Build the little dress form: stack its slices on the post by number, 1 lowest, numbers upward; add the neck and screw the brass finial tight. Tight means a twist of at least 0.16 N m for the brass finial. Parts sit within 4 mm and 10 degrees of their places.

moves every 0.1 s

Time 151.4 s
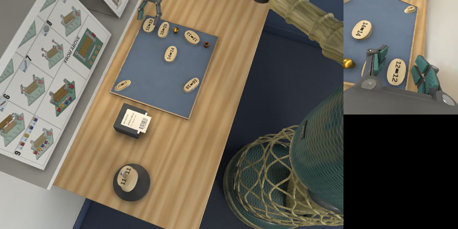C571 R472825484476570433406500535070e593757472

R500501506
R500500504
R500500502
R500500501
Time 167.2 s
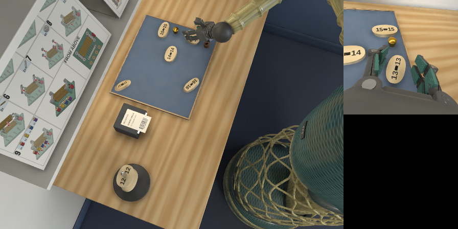C571 R526829469451571551573500569068e654748492

R499517498
R501513499
R501508499
R500504499
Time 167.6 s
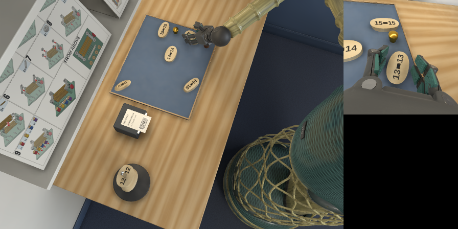C571 R526835469452571552573500568068e653750492

R499503499
hold
hold
hold
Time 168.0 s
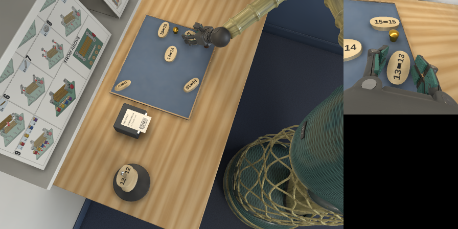C571 R526836469452571552573500568068e652750492

R500499500500500500480
hold
hold
hold
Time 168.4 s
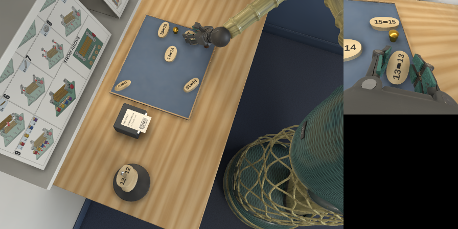C571 R526836469452571551573500568056e652750492

R500493499
R500481498
R497470492500498500500e505493502
R493464480500493500500
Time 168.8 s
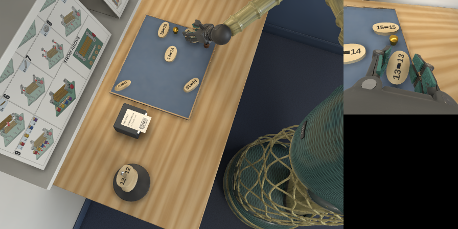C571 R525829468451571551572500569056e654748492

R488465468501489500500
R484472458500485500500
R481479452500483500500
R481480451500482500500e485504498
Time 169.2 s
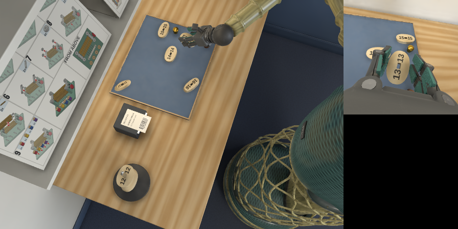C571 R519817451442571540556500583056e650746492

R481481451500482500500
R481481450500481500500
R481481450500481500500
R481481450500482500500e477502497
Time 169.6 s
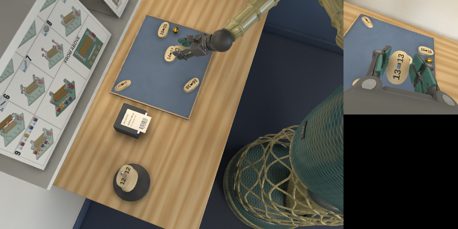C571 R511808430433571523532499595056e641747491

R481481450499482500500e476503496
R481480451499482500500e474501495
R481480451500482500500e472498495
R481481450500482500500e469497494
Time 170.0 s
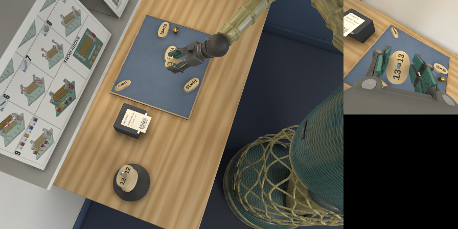C571 R503800409429571504506500600056e629747489

R482481450500481500500e469497493
R482480450500481500500e467497491
R482480451499482500500
R482481450499482500500
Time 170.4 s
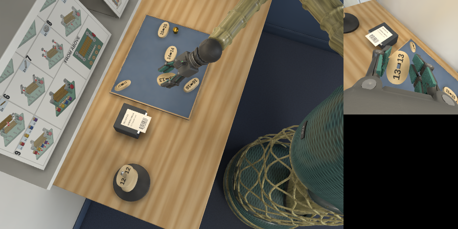C571 R495792387431571485479500598056e615746485

R482481450500482500500e462491487
R481481450500482500500e461492485
R482480450500482500500e461491483
R482480451500482500500e461490481
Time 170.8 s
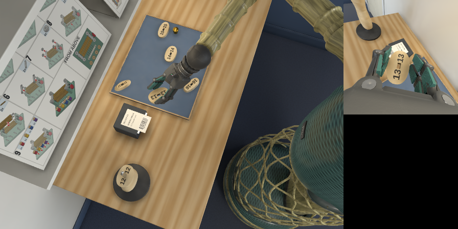C571 R487784366437571467453500588056e598742479

R482480451500482500500e461488480
R482481451500482500500e461488478
R482481451500482500500e460488474
R483480451499482500500e461490472
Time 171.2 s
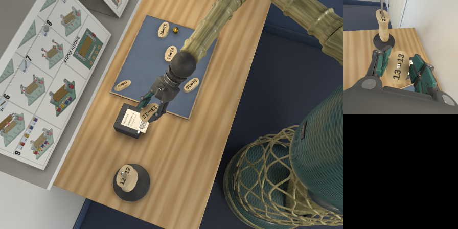C571 R479776345449571452431500573056e580737469

R483480450499482500500e462490471
R483481451500482500500e463493469
R482481451500482500500e462495464
R482481451500482500500e462497460
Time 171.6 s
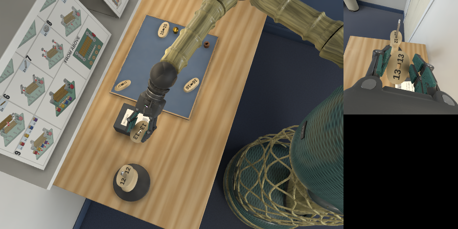C571 R471767324464571439414500551056e564733455

R483483450500485500500e465498460
R483487450500488501500e466500457
R482491451500493501500
R483495452500497500500
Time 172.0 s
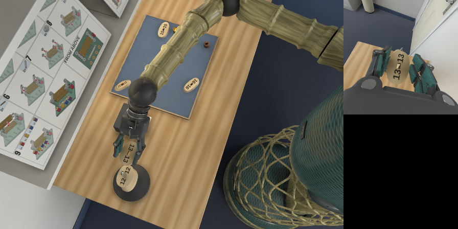C571 R464761302476571434406500534056e549733436

R486500461
R491504475
R495504488
R498504497
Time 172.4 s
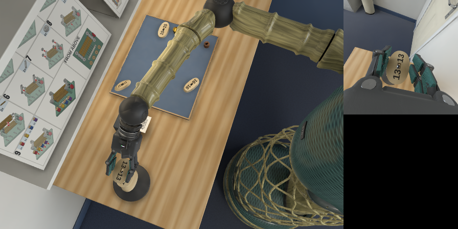C571 R459762290476571434406500534056e542732426

R499503500
hold
hold
hold
hold
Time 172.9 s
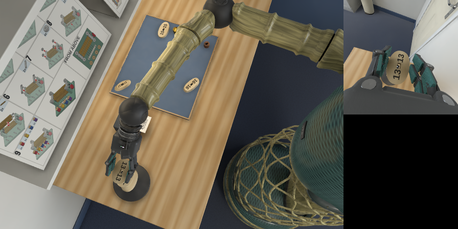C571 R459763290476571434406500534056e542732425

hold
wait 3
R499504499
R498508499
R499510499
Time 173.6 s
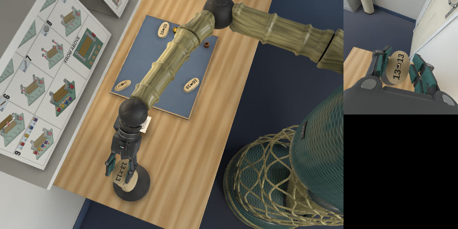C571 R458765290476571434406500534056e542733425

R500510499
R501509499
R500510500
R500516500
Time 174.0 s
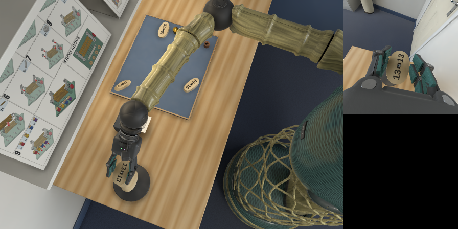C571 R458769289476571434406500534056e542735425

R500525500e503518500
R500532500
R500535500
R500526500
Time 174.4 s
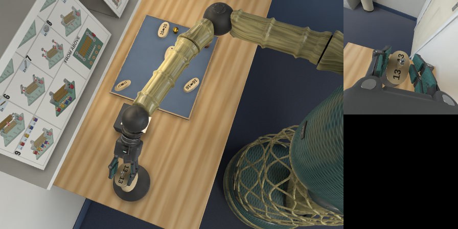C571 R458782289476571434406500534056e543743424

R500517500
R500508500
R500504500
R500502500
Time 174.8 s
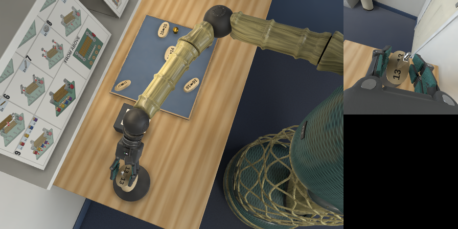C571 R458787289476571434406500534056e544745424

hold
hold
R500501500500500500511
hold
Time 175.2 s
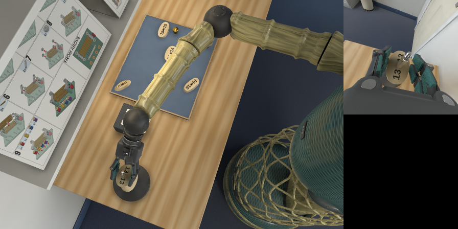C571 R458787290476571433406500534057e544746424

hold
hold
R501498501
R504494510
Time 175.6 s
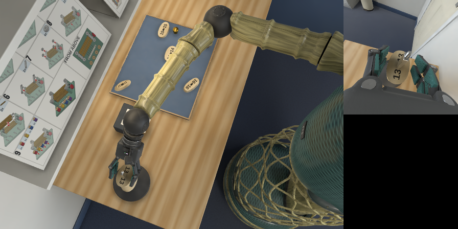C571 R458787290476571434406500534067e544746424

R508490521
R512487532
R514486540
R515490544e524499536
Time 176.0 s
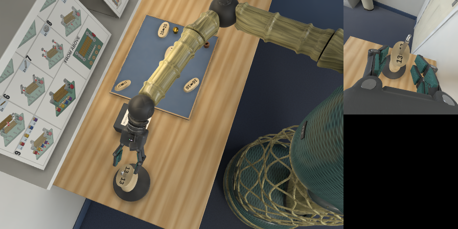C571 R463782302476571434406500535067e550743436

R515496547
R514506549
R513512550
R513517551
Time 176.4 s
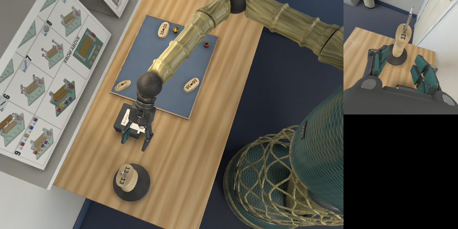C571 R469783323476571434406500534067e563744452

R513518551e534513530
R512519551
R512519551
R512518550
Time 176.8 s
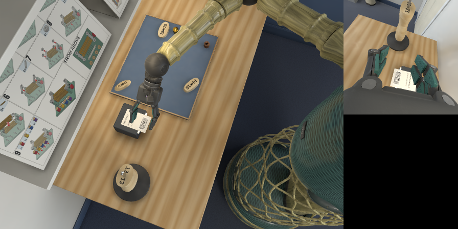C571 R474791346476571433406500534067e578748464

R513518550
R513519550e535507522
R512518550e534509519
R513519551
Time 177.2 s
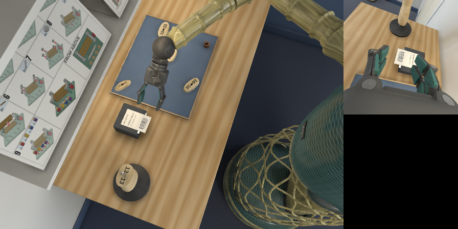C571 R480799367476571433406500534067e593752474

R512518550
R512518550
R512518550
R513519550
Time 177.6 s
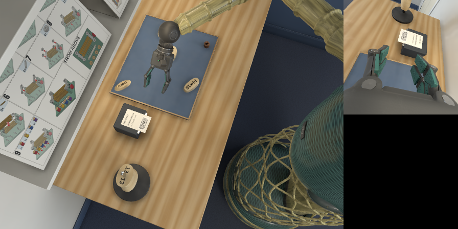C571 R485807389476570433406500534067e606753480

R513518550e528504510
R512518550e528505509
R512518550e525503508
R512519549501500500500e523502507
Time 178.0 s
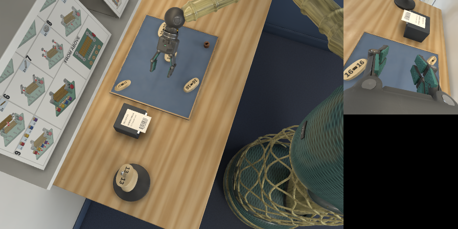C571 R491815411476570433406500534067e618754484

R512518550
R512517548
R511516545
R509514535
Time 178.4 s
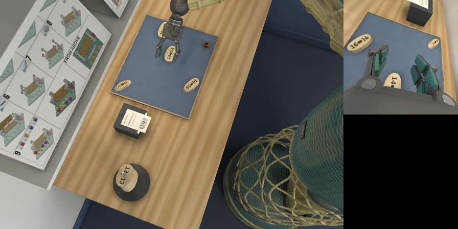C571 R496823432476571433406500534067e626754487

R507509525
R504505515
R502503509
R501502506
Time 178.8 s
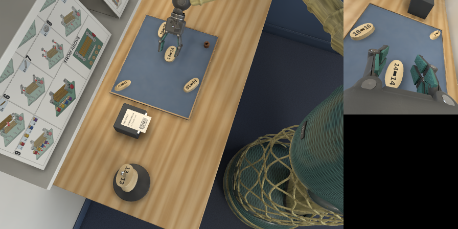C571 R498825441476571433406500534067e628755487

R501502504
R501501502
R501500501
hold
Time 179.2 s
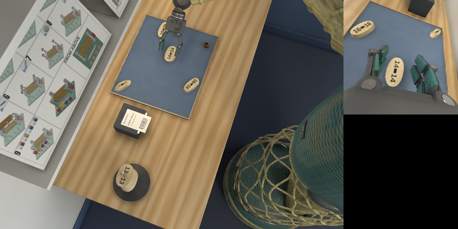C571 R498826442476571434406500534067e628755487

hold
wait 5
R501499500
R503499502
R503499503
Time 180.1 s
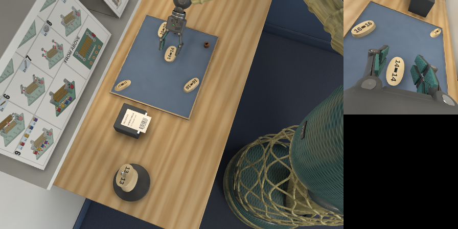C571 R499826443476571434406500534067e629754487

R502499502
R501499501
R501500500
R501500500
hold
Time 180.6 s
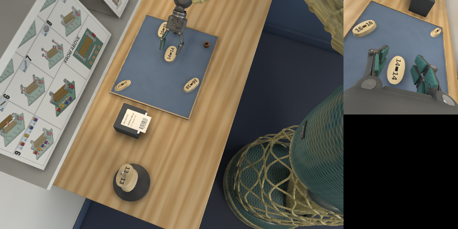C571 R500826444476571434406500534067e630754488

hold
hold
R500507500
R501515500
R501519500
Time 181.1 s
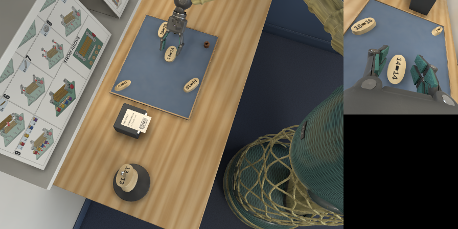C571 R500829444476571434406500534067e629755487

R500518500
R500513499
R500508499
R500504499
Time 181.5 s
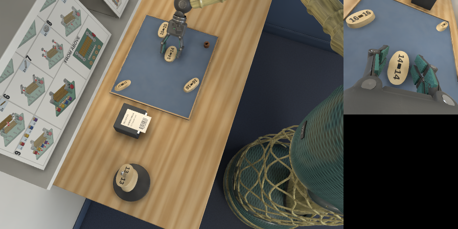C571 R500835444476571434406500534067e628758486

R500502499
hold
hold
hold
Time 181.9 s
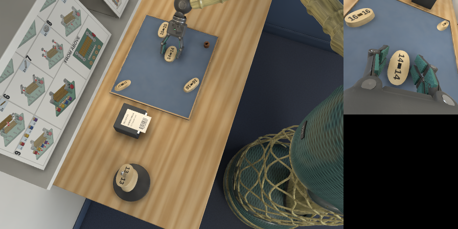C571 R500836444476571434406500534067e628758486

R500499499500500500478
hold
hold
R500500500
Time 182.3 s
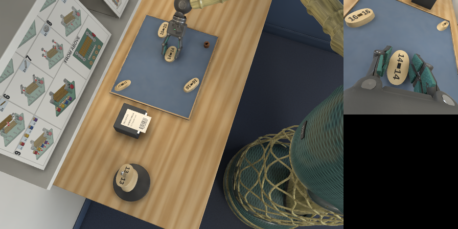C571 R500836444476571434406500534053e628758486

R500494499e502501500
R500482498e504496502
R498470493e503491503
R495462483
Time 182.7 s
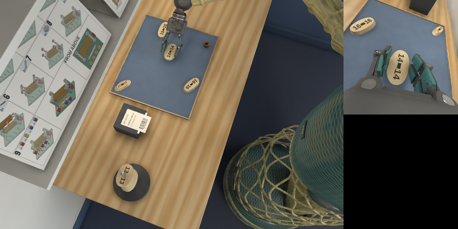C571 R499827442476571434406500534053e629756487

R492464470
R489470460
R488475454
R487476452
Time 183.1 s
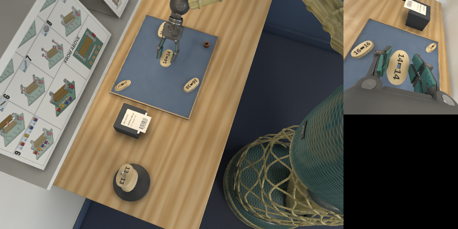C571 R495815424476571434406500534053e625752487

R488477451
R488478451e479500494
R487477451
R487478452
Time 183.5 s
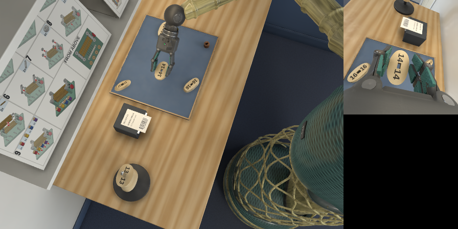C571 R489805404476571434406500534053e616751485

R487477452
R488478452
R488477451
R487477452e471497487
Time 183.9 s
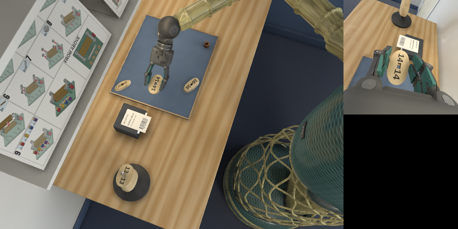C571 R484795383476571434406500534053e604748480

R487477452e471498486
R487477451
R488477452
R488478452
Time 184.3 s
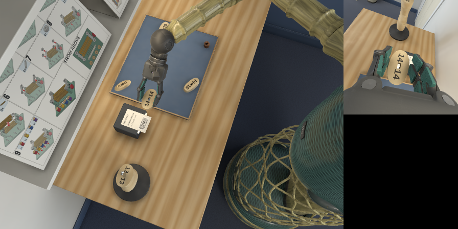C571 R478786362476571434406500534053e590746473

R488478452
R487477452e467493478
R487477452
R487477451
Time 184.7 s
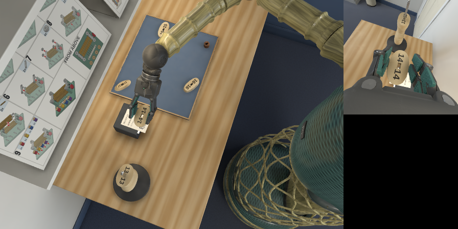C571 R472776342476571434406500534053e575742464

R488477451
R488478452
R488478452e469491469
R487478452e470490468
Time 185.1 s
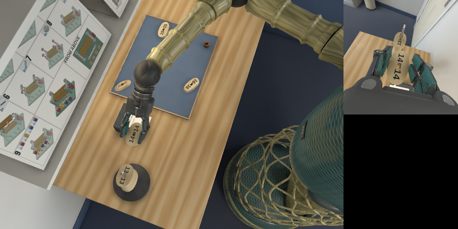C571 R467767321476571434406500534053e561736451

R487481450e471488467
R487485449e471488464
R488490450e474492464
R489495452
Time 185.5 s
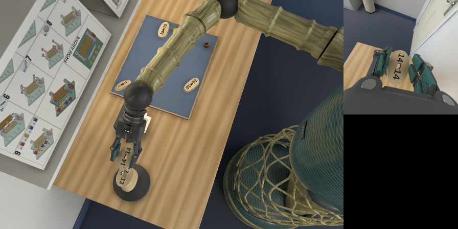C571 R461761299477571434406500534053e548732435

R490499462
R494503475
R497505488
R499505496
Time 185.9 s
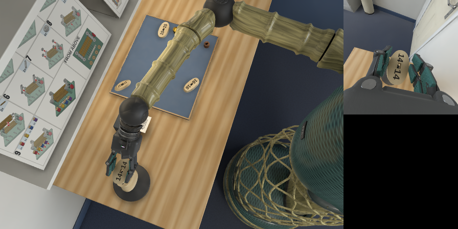C571 R459763290476571434406500534053e542731426

R499503500
hold
R500500500
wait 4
R500500500
hold
hold
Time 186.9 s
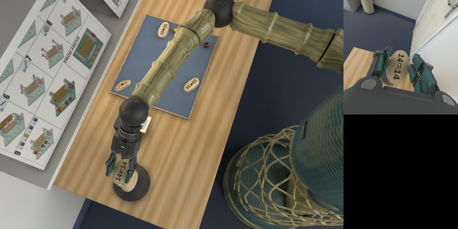C571 R459763290476571434406500534053e542731425

R500504500
R499507499
R499509499
R499509499
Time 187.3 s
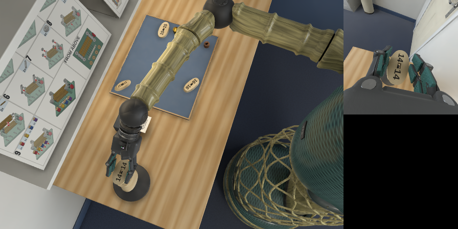C571 R458766290476571434406500534053e542733425

R500509500
R500509500
R501513500
R501520500
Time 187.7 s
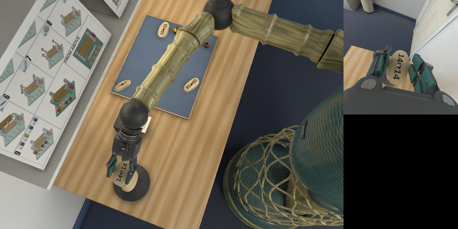C571 R458770290476571434406500534053e542735425

R500527500
R499530500e503520499
R500523500e503516500
R500515500
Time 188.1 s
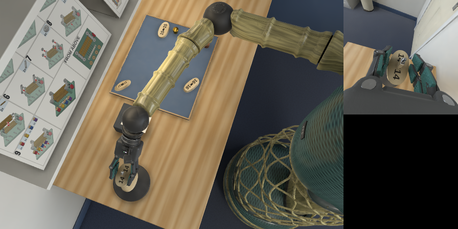C571 R458782290476571434406500534053e543742425

R500507500
R500504500
hold
R500501500
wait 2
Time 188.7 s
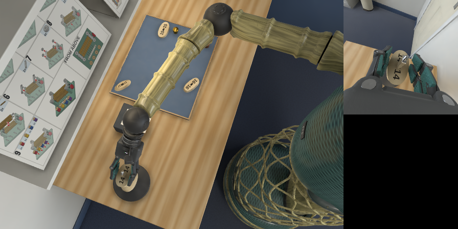C571 R458784290476571434406500534053e543743425

R500501500500500500540
R500501500500500500540
R500500499500500500540
R500499499500500500528
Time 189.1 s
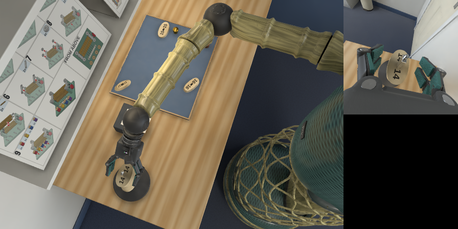C571 R458784290476571434406500534096e544743425

hold
hold
R502497506
R506493515
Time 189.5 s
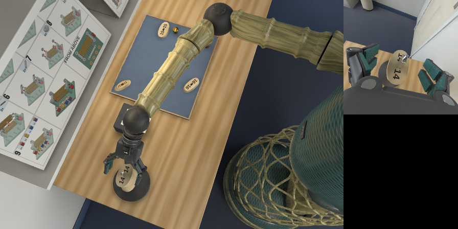C571 R459784290476571434406500534104e544743425

R510488526
R513486536
R514487542501502500500
R513492545502504499500e523492535
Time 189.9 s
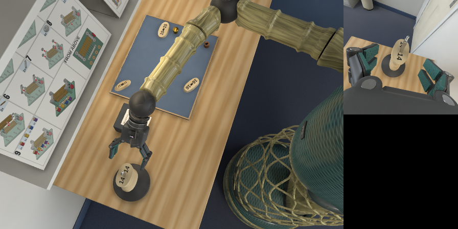C571 R464779305474571435407499536104e551739438

R512499548503507498500e525493535
R510508551505510497500e525491533
R508513553506513497500e525492530
R507515552506514496500
